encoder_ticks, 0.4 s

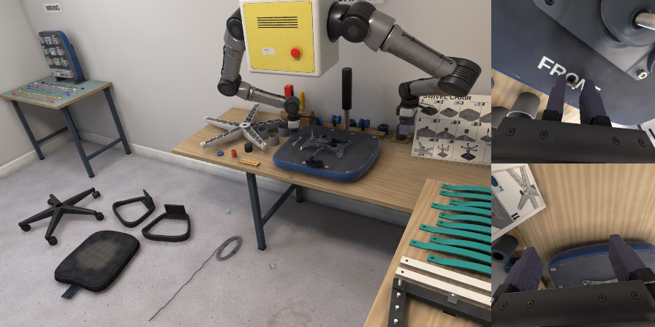R joints 16 60 -57 107 48 -67 -46, 337 -357 828, -1 0 -100, -100 -2 1, 90. L joints 17 36 -77 100 26 -70 3, 262 160 729, 0 -1 -100, -91 -41 0, 23. Torso joints 485. Base. Camera -1225 -672 1640, 67 53 -52, 55 -82 -14
2234,2733,1396,3261,2599,1281,1522,90,2240,2462,1177,3187,2345,1256,2077,23,485,0,0,2048

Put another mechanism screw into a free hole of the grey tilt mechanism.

2234,2732,1396,3260,2599,1281,1521,90,2161,2450,1271,3200,2294,1237,2328,23,486,0,0,2048
